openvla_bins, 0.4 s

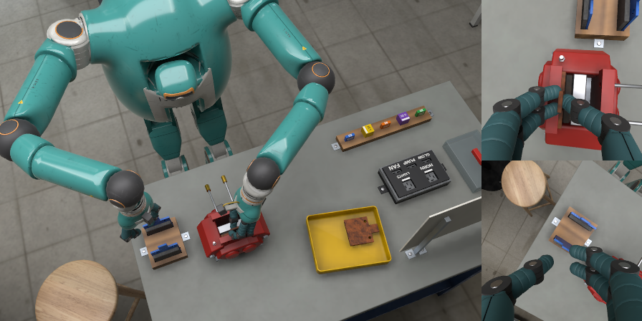R -235 155 1128, -5 43 90, 56 -74 38, 18, tips 0 -18 145, 12 17 147, -12 17 147. L -15 172 1211, -28 61 74, -37 -78 51, 0, tips 0 7 145, 12 -9 146, -12 -8 146. Base. Camera 2128, -5 -46 -89

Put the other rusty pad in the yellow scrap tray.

128 128 128 128 128 128 37 128 128 128 128 128 128 128 128 128 127 119 111 128 128 128 1 128 129 129 128 128 128 128 128 128 128 128 128
